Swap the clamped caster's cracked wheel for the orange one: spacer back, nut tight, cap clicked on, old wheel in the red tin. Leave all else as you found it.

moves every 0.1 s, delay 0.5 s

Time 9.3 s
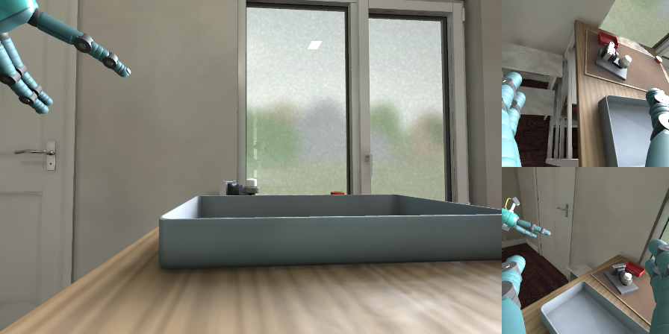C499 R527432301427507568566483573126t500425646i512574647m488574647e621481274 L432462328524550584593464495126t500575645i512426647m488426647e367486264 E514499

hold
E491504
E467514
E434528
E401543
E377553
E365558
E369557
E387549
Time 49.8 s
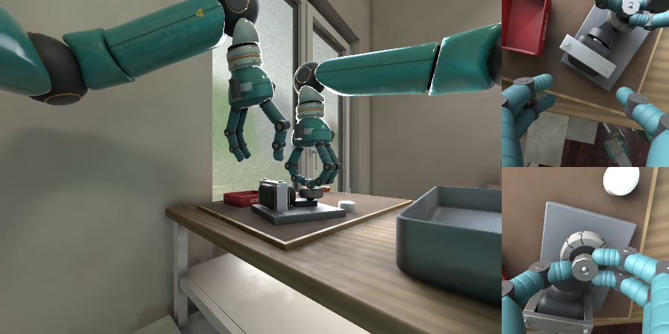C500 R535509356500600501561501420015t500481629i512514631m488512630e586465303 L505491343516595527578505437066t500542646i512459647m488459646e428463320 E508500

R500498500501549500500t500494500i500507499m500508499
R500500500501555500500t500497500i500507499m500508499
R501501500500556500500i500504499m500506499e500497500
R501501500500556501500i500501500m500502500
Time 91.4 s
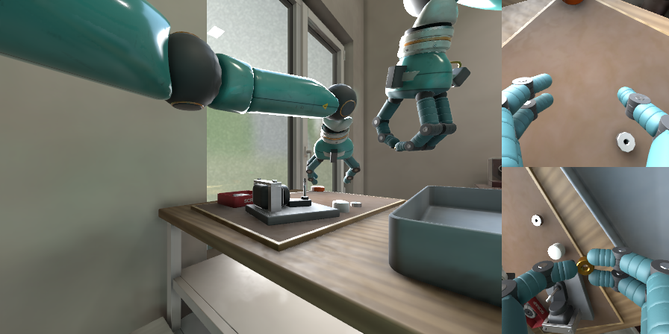C500 R568491334502595530513530405009t500484629i512510631m488510630e625457275 L559506391523568569594504465069t500544646i512457647m488457647e481467315 E508500

hold
hold
hold
R499500501 L499500500500499500500
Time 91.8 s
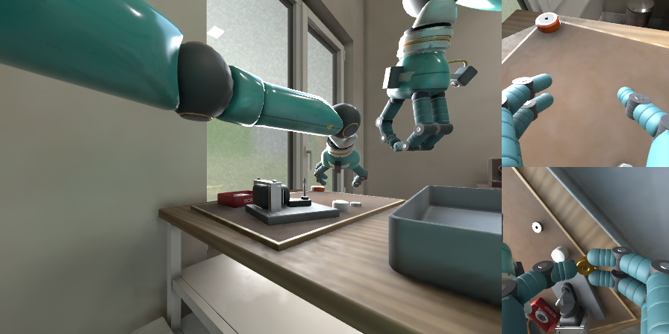C500 R568491334502595530499530405009t500484629i512510631m488510630e625457275 L567508396532557576587513453069t500544646i512457647m488457647e485471313 E508500

R498500501 L497500501 B500500498
R497500501 L496500501 B500500497
R496499502500499500500 L494500502500499500500 B500500496
R495499503 L492500503 B500500495
R494500503500498500500 L491500503500499500500 B500500493
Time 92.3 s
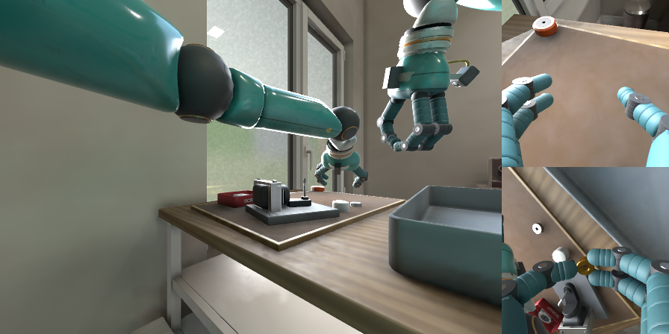C500 R568491334501595530497530405009t500484629i512510631m488510630e625457275 L567508397533556576587514452069t500544646i512457647m488457647e485472313 E508500

R492500504 L489500504500498500500 B500499492
R491500504500498500500 L488499504500498500500 B500499491
R491500504500498500500 L486499505500498500500 B500499490
R489500505500498500500 L484500505500498500500 B500500488
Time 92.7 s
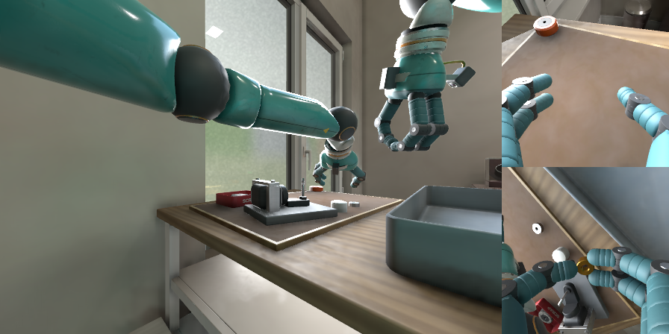C500 R567491335501595530498530405009t500484629i512510631m488510630e624457276 L565508397532556576587514453069t500544646i512457647m488457647e483472313 E508500

R488500506500497500500 L483500505500497500500 B500500487
R487500506500497500500 L481500505500497500500 B500500487
R486500506501497500500 L480500506501497500500 B500499486
R485500506501497500500e490498510 L479500506500497500500 B500499484
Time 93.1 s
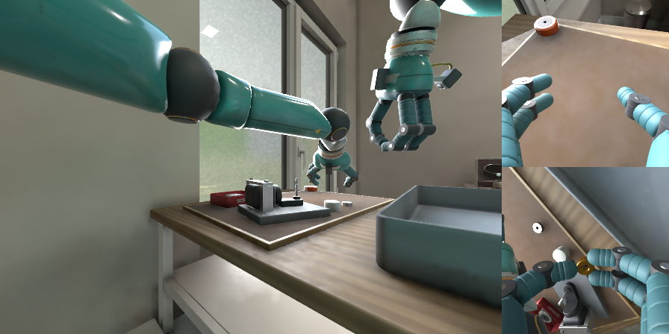C500 R564491337500595530500530405009t500484629i512510631m488510630e622458279 L561508399530556577588514455069t500544646i512457647m488457647e479471315 E508500

R485500506500497500500e489497510 L477500506500497500500 B500499483
R483500506500496500500e488498511 L475499506500496500500 B500499483
R481500507500496500500 L474501506500496500500 B500499482
R481500507500496500500 L474499506500496500500 B500499481
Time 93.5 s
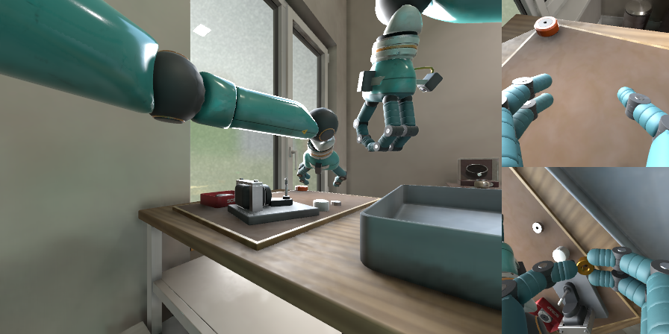C500 R559491339499595530504530405009t500484629i512510631m488510630e618458282 L553508401527556578590514459069t500544646i512457647m488457647e473471318 E508500

R480499507500496500500 L472499506500496500500 B500499480
R479500506500496500500 L471500505500496500500 B500499479
R479500507500496500500 L470500505500496500500 B500499479
R479500507500496500500 L469500505500496500500 B500499478
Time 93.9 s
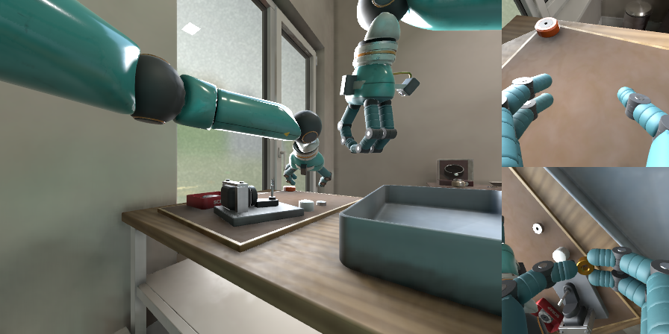C500 R552491342498595530509530405009t500484629i512510631m488510630e614458287 L543509403523556580592514464069t500544646i512457647m488457647e465470320 E508500

R477500506501496500500 L468500505500495500500 B500499478
R476500505501495500500 L467500504500495500500 B500499477
R476500505500495500500 L466499503500495500500 B500499477
R476500505500495500500 L466500503500496500500 B500499476
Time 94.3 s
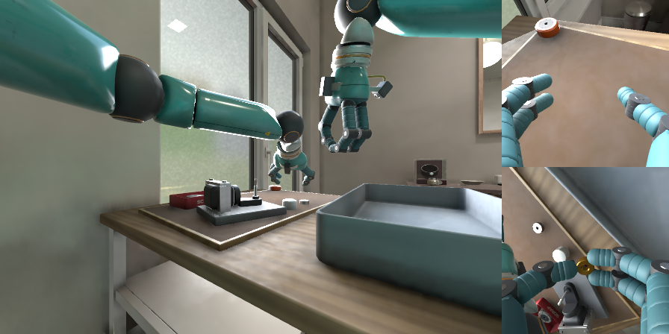C500 R543491345496595530515530406009t500484629i512510631m488510630e607458292 L531508405519556581594513469069t500544646i512457647m488457647e455469322 E508500

R475500505500495501500 L466500502500495500500 B500499476
R475500505500495501500 L465500501500495500500 B500499475
R475500504500495500500e480494507 L465499501500495501500 B500499475
R474500503500495500500e480494506 L464500501500495501500 B500499475
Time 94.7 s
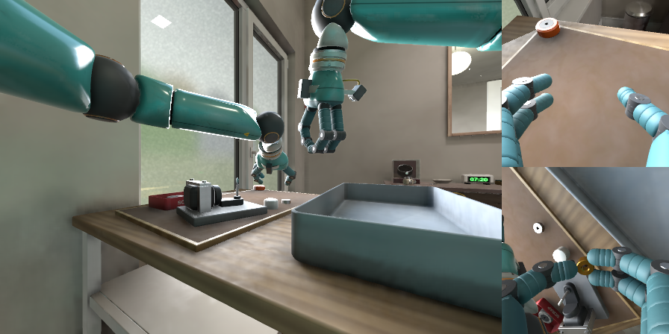C500 R533491347495595530521530407009t500484629i512510631m488510630e599458297 L517509407513556582596513476069t500544646i512457647m488457647e445469323 E508500

R474499503500495500500e478499507 L464500500500495500500 B500499475
R474499503500495500500e479501506 L464500499500495500500 B500499475
R474500502500495500500e479498505 L465501498500495500500 B500499475
R474499501501495500500 L465499498500495500500 B500499476
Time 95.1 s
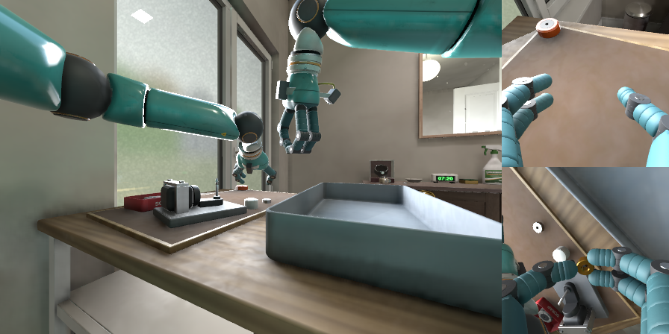C500 R522491349492595529528530409009t500484629i512510631m488510630e590458301 L501509408507556583598513483069t500544646i512457647m488457647e434468322 E508500

R474500500500495500500 L465500497499495500500e477495491 B500499476
R474501501500495500500 L465499496500495500500e479492491 B500499476
R475501500500495500500 L466500495500495500500e480495491 B500499475
R475500499500495500500 L466500495500495500500 B500499476
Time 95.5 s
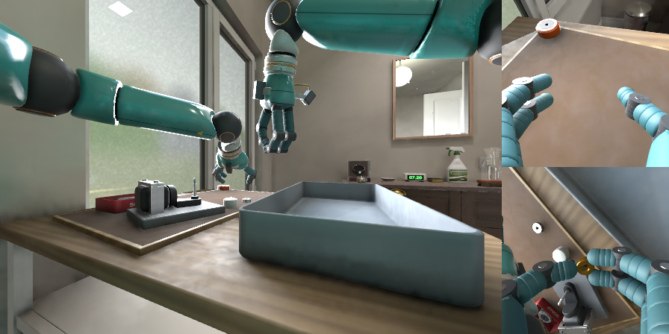C500 R511491351490595528535530411009t500484629i512510631m488510630e581457303 L486509407501556583599514490069t500544646i512457647m488457647e423467319 E508500

R475499499500496501500 L467500495500495500500 B500499476
R476500499500496501500 L468500494500495500500 B500499477
R477500499500496500500 L469500494500496500500 B500499478
R478500498501495500500 L469500494500496500500 B500499478
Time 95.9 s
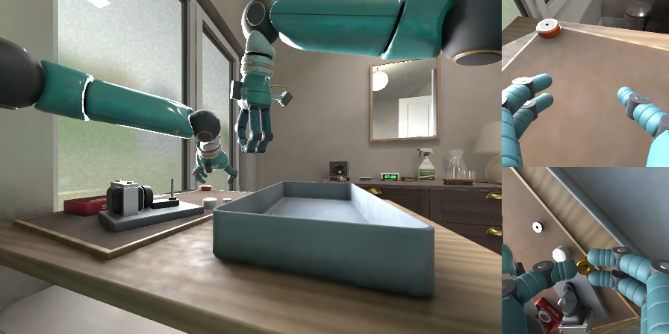C500 R499491351488595527541530414009t500484629i512510631m488510630e571456305 L470508406495556583599514497069t500544646i512457647m488457647e413465315 E508500

R478500497501495500500 L470500493500496500500 B500499478
R479500498500496500500 L472500493500496500500 B500499479
R479499498500496500500 L473500493500496500500 B500499481
R480499497500496500500 L474500492500496500500 B500499481
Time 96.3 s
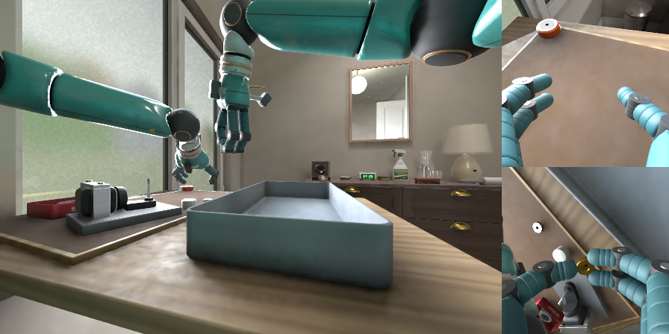C500 R489491351486595526547530417009t500484629i512510631m488510630e562455306 L455508403489556582599514505069t500544646i512457647m488457647e404464311 E508500

R481500496500497500500 L475500492500496500500 B500499482
R482500497500497500500 L477500493500496500500e489494490 B500499482
R483500497500497500500 L478500493499496500500 B500500483
R484500497500497500500 L479500493500497500500 B500500484
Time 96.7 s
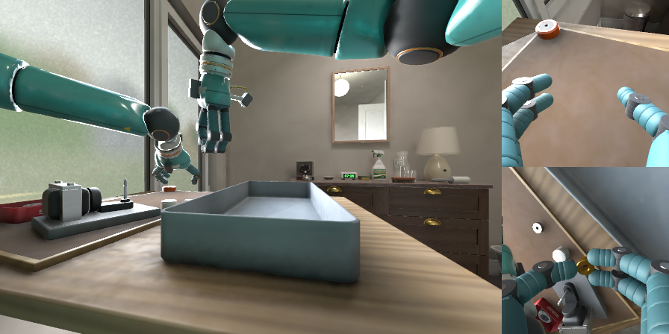C500 R479491350484595526553530421009t500484629i512510631m488510630e554455305 L442508400484556582599513511069t500544646i512457647m488457647e396464305 E508500

R485501497500497500500 L480502493500497500500 B500499486
R486500497500497500500 L482500493500497500500 B500499487
R488499497501497500500 L484499494 B500499488
R488500497 L485500494500498500500 B500500489
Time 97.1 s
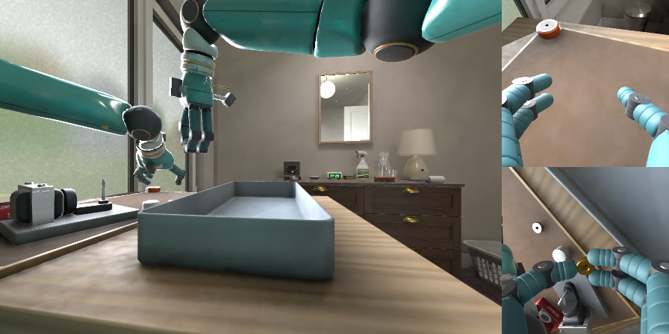C500 R470491348483595525557530423009t500484629i512510631m488510630e546455304 L431509396479556580598513516069t500544646i512457647m488457647e390462300 E508500

R490500497500498500500 L487500495500498500500 B500500490
R491500497 L488500495500498500500 B500500490
R493500498500499500500 L490500496500498501500 B501499492
R493500498500499500500 L491500496 B500499493
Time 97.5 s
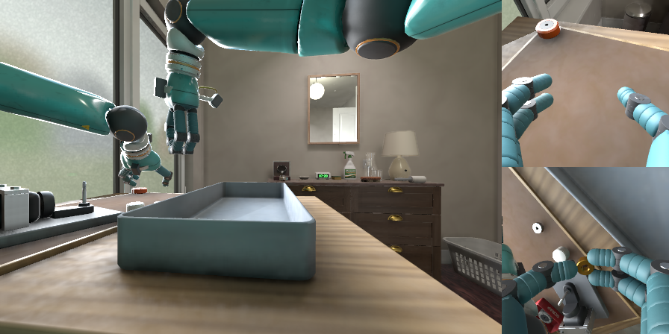C500 R464491347482595524560530426009t500484629i512510631m488510630e540455302 L423509393475556579597513521069t500544646i512457647m488457647e386461295 E508500

R494500499500499500500 L493500497500499500500 B500500495
R496499499500499501500 L494499497 B500500496
R497500499 L496500499 B500500497
R499501500500499500500 L498500500
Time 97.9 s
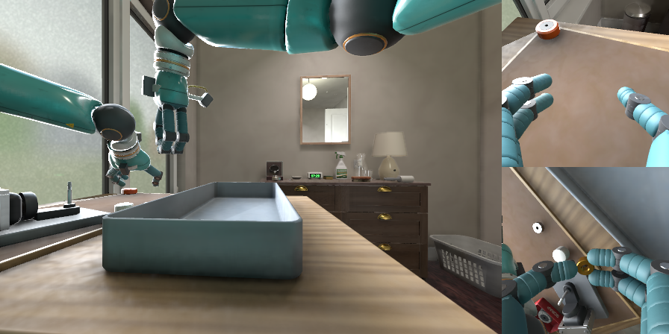C500 R459491345481595523563530428009t500484629i512510631m488510630e536454301 L417509390473556579596513524069t500544646i512457647m488457647e383461292 E508500

R499500499
L499500499
hold
hold
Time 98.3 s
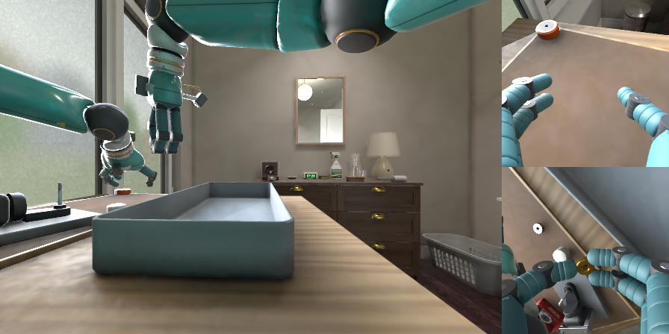C500 R457491345481595523564530429009t500484629i512510631m488510630e534454300 L413509389471555578596514525069t500544646i512457647m488457647e382460290 E508500

L499500501
L493500507
L486501515
L477502523
